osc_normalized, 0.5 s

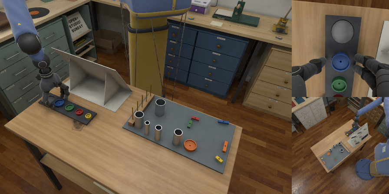R 421 -700 42, 1 1 -100, -73 69 1, 69, tips 0 -47 177, 15 45 178, -15 45 178. Base. Camera 1317 -474 853, -68 22 -70, 28 96 3

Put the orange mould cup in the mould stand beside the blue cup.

[0.046, 0.069, 0.532, 0.000, 0.000, 0.000, 0.08, 0.000, 0.000, 0.000, 0.000, 0.000, 0.000, 0.000, 0.000, 0.000, 0.000, 0.000, 0.000]
